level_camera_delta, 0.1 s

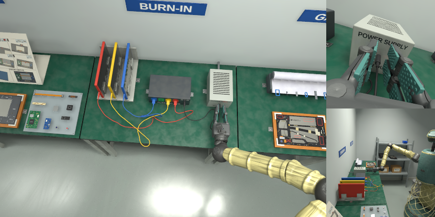R 291 1236 442, 8 12 99, 100 0 -8, 21. Base. Camera 1306, 0 94 34, 100 0 0

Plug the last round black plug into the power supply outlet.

R500488491
